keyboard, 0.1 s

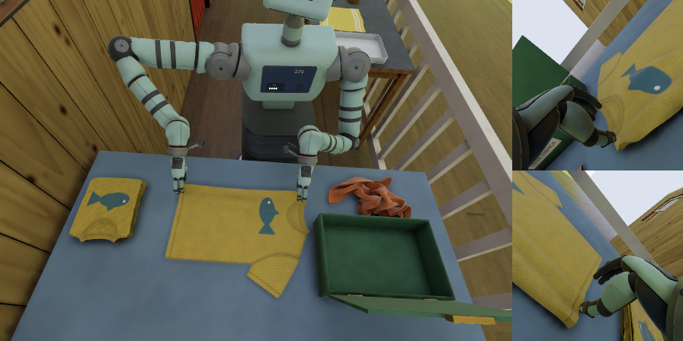R -224 825 448, -2 99 -16, -4 -16 -99, 45, tips 12 11 105, 18 68 105, 3 68 106. L 202 826 429, 0 99 -16, 4 16 99, 45, tips 13 -11 104, 18 -68 105, 3 -68 105. Base. Camera 1697, 4 85 53, 100 -5 0

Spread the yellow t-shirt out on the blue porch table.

R> a1 r1 s18 i1 L> a1 r1 s17 i1
